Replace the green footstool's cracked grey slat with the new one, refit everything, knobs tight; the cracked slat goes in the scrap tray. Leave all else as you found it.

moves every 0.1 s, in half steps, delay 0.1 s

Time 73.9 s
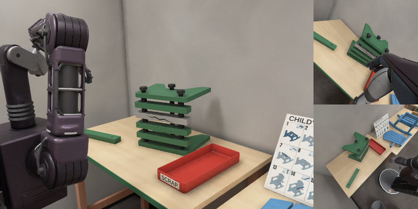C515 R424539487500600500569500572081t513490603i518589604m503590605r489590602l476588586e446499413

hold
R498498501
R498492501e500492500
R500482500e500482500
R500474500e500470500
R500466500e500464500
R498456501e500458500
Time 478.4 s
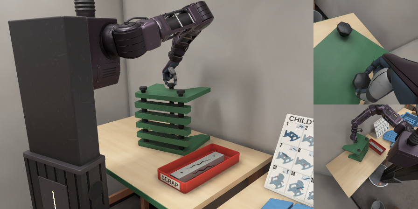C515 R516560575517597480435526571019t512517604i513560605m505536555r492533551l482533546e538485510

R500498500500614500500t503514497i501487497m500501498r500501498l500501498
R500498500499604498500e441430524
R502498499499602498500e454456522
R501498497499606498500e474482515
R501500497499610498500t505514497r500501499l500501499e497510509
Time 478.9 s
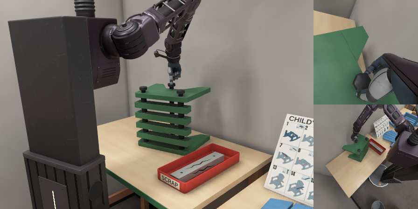C515 R516560575493596475521526594019t511517604i513560605m505537553r492534549l482534544e528469513

R501500497499616498500e514536510
R499498496499620498500e524558510
R499498496499624498500e511552519
R498498497499624498500r500501499
R497498495498624497500
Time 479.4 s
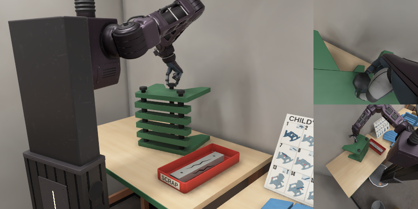C515 R516560574474596493591527530019t512517604i512560605m505537553r492535548l482535543e531477515

R495498496497622499500
R495500496497624499500e465512534
R495500496497608499500e460498530
R494498499499566498500
hold
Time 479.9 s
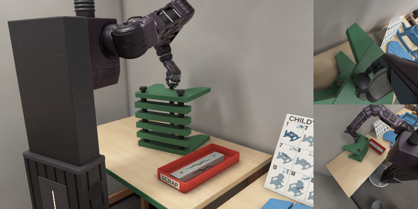C515 R516560574480597517575526440019t512517604i512561605m505537553r492536547l482535543e523480523

hold
R498498501498496501500t503511498i501487497
R498498501498486501500t501505499i500494499
R499498503500446500500t500499500i500501500
R501498504500402500500t500498500i501503500
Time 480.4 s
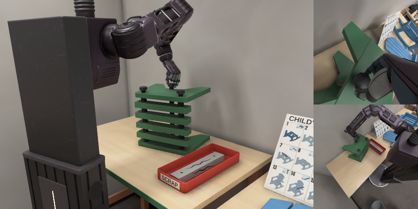C515 R516560574479596516577526442020t513517604i512561605m505537553r492536547l482535543e522480524

R499498506500378500500t500496500i501504500e524480471
R498500504500374500500t499496500
R495500503500374500500e549512459
R494498502500374500500i500501500e563536451
R497498502500374500500m500499503r500500502l500499503
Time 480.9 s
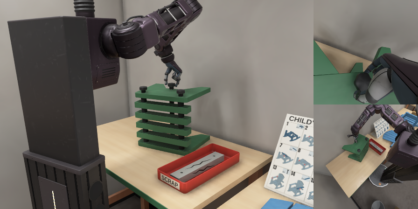C515 R516560575476596489588527538027t513512604i513566605m505537553r492536547l482535543e529478517

R497500502502374499500m500500505r500499503
R492500503502374499500m500500505r500498506l500498505
R490500500500376500500m500500505e526524475
R493498500500376500500r500499504l501499503e522530480
R494500499500376500500m500500503
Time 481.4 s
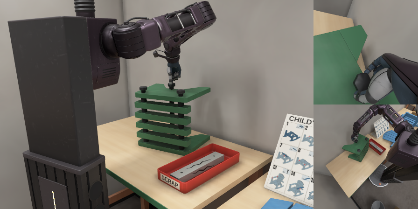C515 R515560575498596474507527596027t512512604i513566605m505537560r492534553l482533548e540486507

R493500497500374500500m500500502r500500502l501500501
R492500496500376500500l500500501
R492498496500372500500e493542517
R494498495500372500500e482528530
R494500495500372500500e471512539
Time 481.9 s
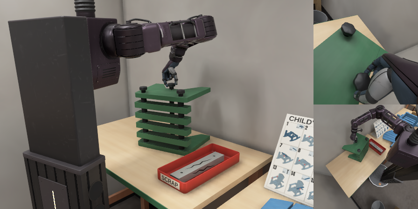C515 R515560574522597486418526550027t512512604i513566605m505537562r492534555l482532550e542497508

R495500493500372500500e461490549
R497500495502372499500e452466550
R499498496502374499500e448460551
R499498496500374500500e436448552
R501498494500374500500e427436549
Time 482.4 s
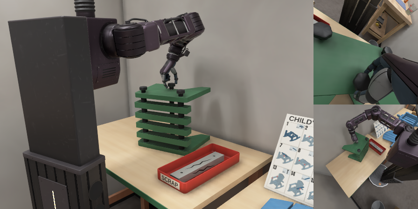C515 R515560574522597514418526449027t512512604i513566605m505537562r492534555l482532550e532494519

R503496498500372500500e428442540
R503498498500378500500e447460525
R501498497500418500500
R501500497500464500500
hold
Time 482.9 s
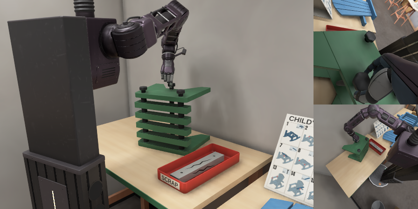C515 R515560574502597526491526404027t512512604i513566605m505537562r492534555l482532550e518482527

hold
hold
R496498501502504499500t500505500i500495500
hold
R497498499500506500500t500505500i500495500
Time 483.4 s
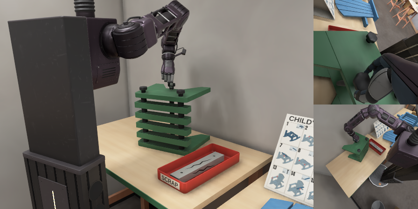C515 R516560574502596526491526404024t512514604i513564605m505537562r492534555l482532550e518482527

R497498499500516500500t500504500
R496498501500556500500t501500500i500498500
R493500500500598500500t501505499i501493499m500500499e533524484
R491500501500620500500t502510498i502488497m500500497r500500498l500501498e552538474
R494500502500626500500t501513498i501486497l501500498e555530464
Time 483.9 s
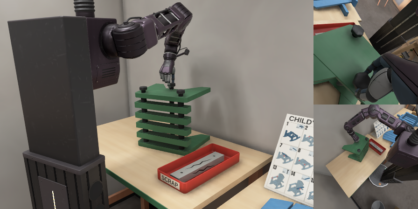C515 R515560574514597522448526419020t512517604i513562605m505537562r492534555l482532550e521485526

R495498503500628500500m500500497r500500497l501500498e552518459
R496498505500628500500t502514497m500500497l501500498e550512456
R496500505500626500500r500500498e550516453
R498498504500626500500m500500497r500500498l500500498
R498498504500626500500e531482457
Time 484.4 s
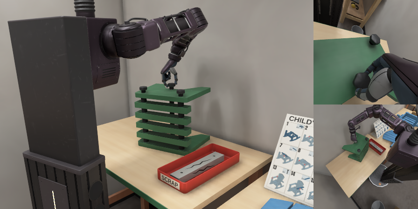C515 R515560574526597497404526510019t512517604i512561605m505537557r492534551l483533546e534490516

R498498504500626500500t502513497i502487497m500500498r500500498l500500498
R499498503500626500500m500500498r500500498
R499498503500624500500
R499498503500614500500
R500498500500606500500m500501499r499501499l500501499e441426524
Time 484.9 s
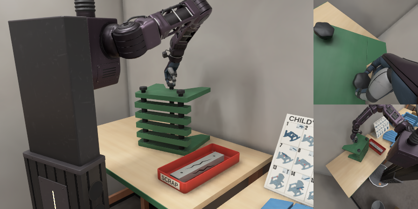C515 R516560575510596476464526589019t512517604i513561605m505537554r492533549l482533544e536480510

R500498500500600500500e452450521
R500498500500602500500e465472517
R501498497499606498500e485496513
R501498497499614498500t505513497r500501499l500501499e502520510
R501500497499622498500e521548510
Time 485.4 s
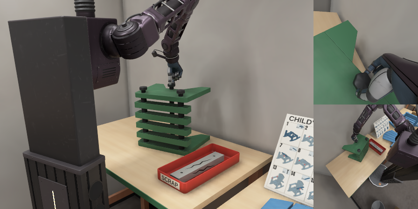C515 R516560574486596477548527584019t511518604i513561605m505538553r491534548l482534543e527469514

R501498497499628498500e522560514
R499498496499628498500
R498498497499628498500
R495498496499626498500e465510537
R495498496500628500500e463510535
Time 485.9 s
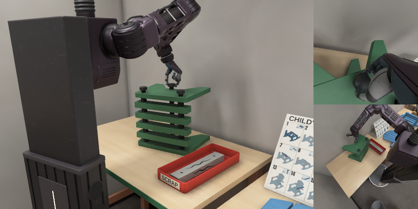C515 R516560574474597502596526496020t512517604i513561605m505538553r492535547l482535543e528478518

R495498496498620501500
R496498498498578501500
R497498499497532499500
hold
hold
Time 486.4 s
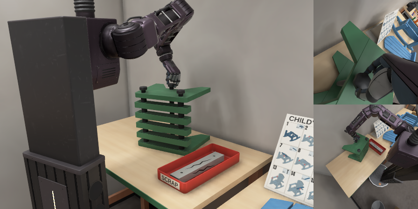C515 R516560574481597517573526436020t512517604i513561605m505538553r492535547l482535543e522481524

R498498501500496500500t503510498i501491498r500501500
R498498501501486502500t501503500i500497500
R499498503499448503500t500499500i500501500r500499500e506488491
R501498504498410501500t500497500i501503500r500499500
R499498506499386498500t499496500i500503500
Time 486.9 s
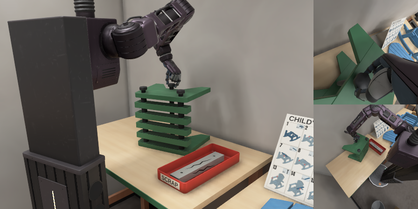C515 R516560574477596512585526455022t513516604i513562605m505538553r492535547l482535542e523480523

R495498503500382500500e530488469
R495498503500382500500i500501500e544506462
R497500502500384500500e555526457
R497500502500384500500m500499503r500500502l500499502
R495500503500382500500i500501500m500500505r500499505l500499504
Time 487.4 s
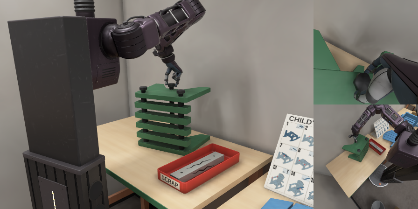C515 R516560575478597487583526550026t512513604i513565605m505538553r492535547l482535542e532480515

R492498503500382500500m500500505r500500504l500499503
R491498501500382500500m500500505r500500502l501499505
R493498500500382500500t501500500m500499504r500500502
R493500500500382500500
R492500498500382500500m500500502r500500502
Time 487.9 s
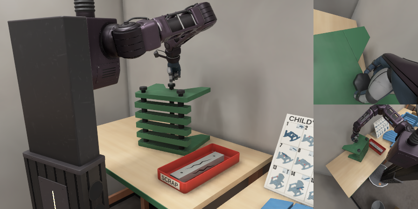C515 R516560575500596474500526596027t512512604i513566605m505537561r492534552l482533549e541487507

R493500497500382500500r500500502l500500501
R493498497500382500500m500500501e500542510
R494500495500380500500
R494500495500380500500r500500501e482526530
R495500493500380500500e473512538
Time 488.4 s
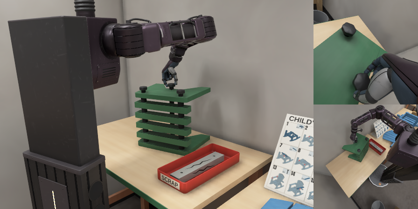C515 R515560574522596486417526550027t513512604i513566605m505537562r492534555l482533550e542498508

R495498496500378500500e463492545
R497498495500380500500e455472548
R498498494500382500500e449458550
R499498496502382499500e444452546
R501498497502380499500e434442546
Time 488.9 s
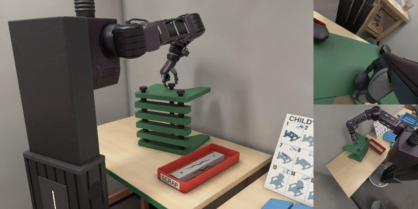C515 R515560574523597512415526453027t513512604i513566605m505537562r492534555l482533550e533495519

R502500496500382500500e432444540
R503498498500380500500e440452529
R503498498500388500500e461470517
R501498497500428500500
hold
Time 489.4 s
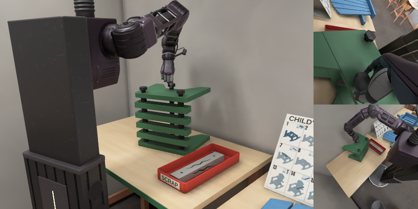C515 R516560574502597526493526404027t513512604i513566605m505537562r492534555l482533550e518483527

hold
R497500499500500500500
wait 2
R497498499500502500500t500505500i500495500
R499498498500504500500
R499498498500508500500
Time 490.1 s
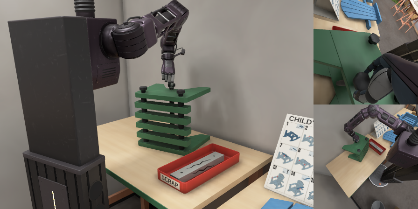C515 R516560574500597526498526403025t513513604i513565605m505537562r492534555l482533550e518482527

R497500499502516499500t500504500i500501500
R496500501502556499500t500501500i500498500
R493500500500598500500t500506499i500492499m500500499r500500499l500500499e528522488
R491500501498622501500t501511498i501486497m500500497r500500497l500500498e549538476
R494498502500626500500t501513497i501486497e556534468
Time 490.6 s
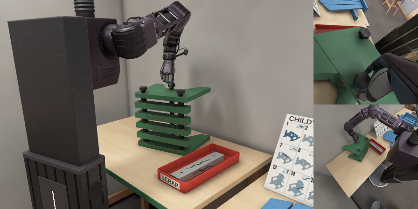C515 R515560574510596524462526411021t513517604i513562605m505537562r492534555l482533550e521484526

R495498503500628500500t501514497i501486497m500500497l501500498
R493498505500626500500m500500497r500500498l501501498e548510457
R495498506500628500500i502486497r500500498e550514453
R496498505500628500500m500500497r500500498l500500498e548510450
R498498504500628500500
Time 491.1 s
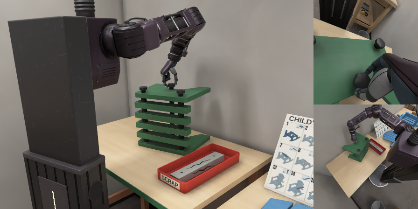C515 R515560574526597501404526494019t513517604i512561605m505537557r492534551l483534547e534490517

R498498504500628500500m500500498r500500498l500500498e521470464
R499498503500626500500m500500498r500500498
R499498503500626500500
R499498503500614500500e453414513
R501498502500604500500t503514497m500501499r500501499l500501499e439418525
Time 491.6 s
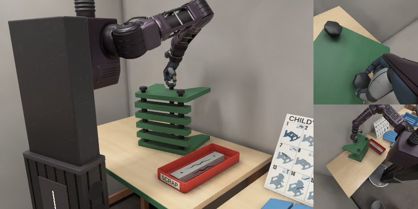C515 R516560575513597477452526584019t512517604i513561605m505537554r492534549l482534544e537481509

R501498502500600500500e450444520
R500498500500600500500e467472516
R502498499500602500500e482492513
R501498497499612498500i501487497r499501499l500501499e498514511
R501500497499622498500e517540510
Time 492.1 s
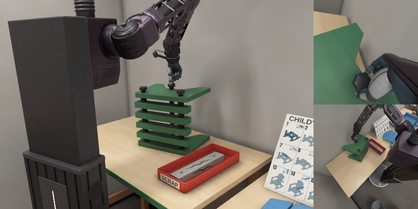C515 R516560575490597476534526590020t512517604i513561605m505538553r492535548l482535543e527469514

R501498497500626500500e517552515
R499498496500630500500
R498498494499630498500
R497498495497630499500
R497498495498630501500
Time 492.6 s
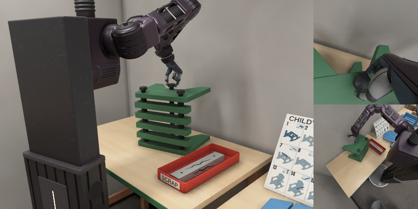C515 R516560574474597497596526512020t513517604i512561605m505538553r491536547l482535543e527477518

R495498493498626501500e473518531
R495498496498588501500
R494498499500542500500
hold
hold
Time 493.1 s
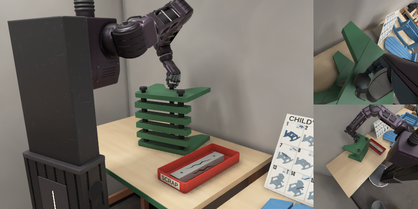C515 R516560574481597518573526437020t512517604i512561605m505538553r491536547l482535543e522480524

R497498499498496501500t503512498i502489498
R497498499498486501500t501505499i501495499
R498498501500448500500t500499500i500501500
R499498503500410500500t499497500i500503500
R499498503500386500500t499495500i500504500e523484474
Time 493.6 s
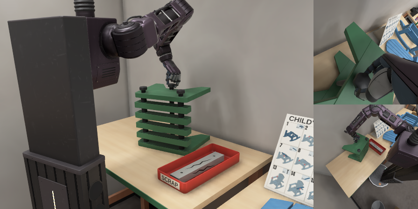C515 R516560574478597514581526447021t514517604i512562605m505538553r491536547l482535543e522480523

R498500504500382500500
R496500505500382500500e543506463
R495500503500382500500e557528456
R497498502500384500500m500499503r500500502l500499503
R494498502500382500500m500499506r500499503l500499502
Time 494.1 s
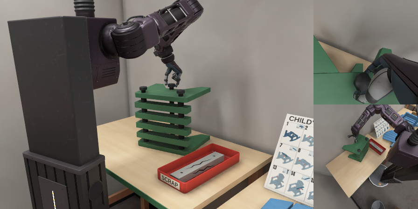C515 R516560575477597489587526541027t513512604i512566605m505538553r491536547l482535543e532480515

R492498503500382500500m500499506r500498504l501498505
R491500501500382500500m500500505r500499504l500499502
R493500500500382500500m500500504r500500503l501498503
R493500500500382500500r500500503l501499502
R494498499500382500500l501499502
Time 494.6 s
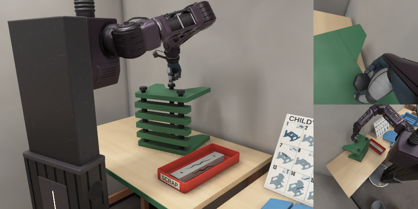C515 R515560575497596474509526596027t513512604i512566605m505536561r491534552l482533547e541487507

R493498497500382500500r500500502e507542503
R492500496500380500500l500500501
R492500496500380500500r500500501
R494500495500380500500e482528530
R497500495500380500500e473512535
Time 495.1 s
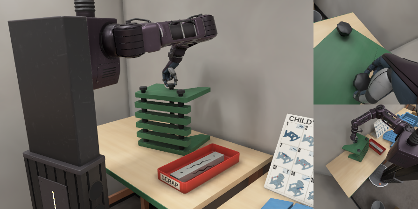C515 R515560575521596484422526557027t513512604i512566605m505536562r492534555l482532550e542498508

R497498495502382499500e466492543
R497498495500380500500e455472548
R498498494500382500500e448456551
R499498496500380500500e443452547
R499498496502380499500e435444547
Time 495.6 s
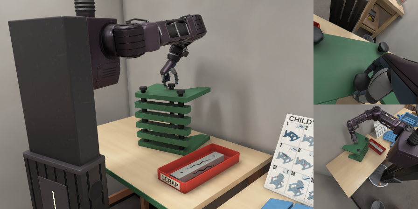C515 R515560574524597510411526462027t513512604i512566605m505536562r492534555l482532550e533495519

R501498497502382499500e432442540
R503498498500384500500e442454528
R503498498500388500500e462472519
R502500499500426500500
R499500498
